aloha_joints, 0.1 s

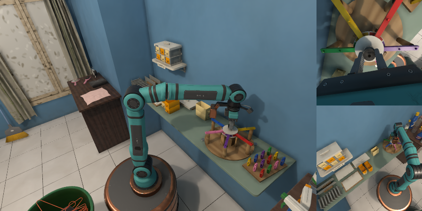R joints -9 0 96 0 83 -165, 654 89 990, 0 0 -100, -11 -99 0, 30. Base. Camera 455 -783 1718, -22 81 -55, 98 19 -11
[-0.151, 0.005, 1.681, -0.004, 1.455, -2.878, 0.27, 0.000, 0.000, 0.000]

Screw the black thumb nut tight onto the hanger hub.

[-0.150, 0.005, 1.690, -0.004, 1.446, -2.879, 0.01, 0.000, 0.000, 0.000]
